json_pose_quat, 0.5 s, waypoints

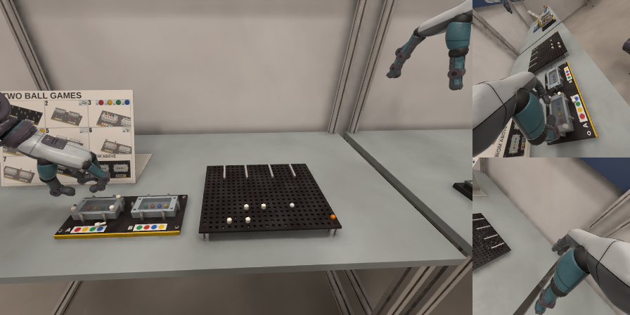R 603 -676 1137, 0 0 -100, 100 0 0, 119, tips 21 -14 152, 30 130 154, 6 130 155. L 811 147 882, 8 1 -100, 13 99 2, 16, tips 24 -32 133, 26 -84 135, 9 -55 93. Base. Head -23 31. Camera 263 -36 1246, 79 -34 -52, -39 -92 0
{"right": {"position": [0.603, -0.676, 1.137], "rotation": [0.001, 0.707, 0.707, 0.000], "gripper": 0.119, "thumb": [0.021, -0.014, 0.152], "index": [0.030, 0.130, 0.154], "middle": [0.006, 0.130, 0.155]}, "left": {"position": [0.811, 0.147, 0.882], "rotation": [0.041, 0.063, 0.997, 0.006], "gripper": 0.016, "thumb": [0.024, -0.032, 0.133], "index": [0.026, -0.084, 0.135], "middle": [0.009, -0.055, 0.093]}, "base": [0.000, 0.000, 0.000], "head": [-0.405, 0.543]}

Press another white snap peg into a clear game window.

{"right": {"position": [0.603, -0.676, 1.138], "rotation": [0.002, 0.707, 0.707, -0.001]}, "left": {"position": [0.763, 0.124, 0.876], "rotation": [0.194, 0.038, 0.980, -0.014], "gripper": 0.017, "thumb": [0.024, -0.032, 0.134]}}
